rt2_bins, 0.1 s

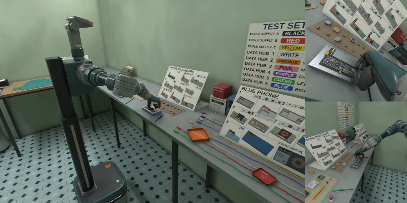R 437 -275 30, 4 2 -100, 100 -9 4, 4, tips 18 33 106, 18 61 108, 6 44 74, -10 40 66, -22 39 59. Base. Camera -192 -1189 565, 51 76 -39, 82 -58 -5

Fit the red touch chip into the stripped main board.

0 130 127 128 128 128 128 244 128 128 128 128 128 128 128 128 128 128 128 128 128 128 128 128 128 128
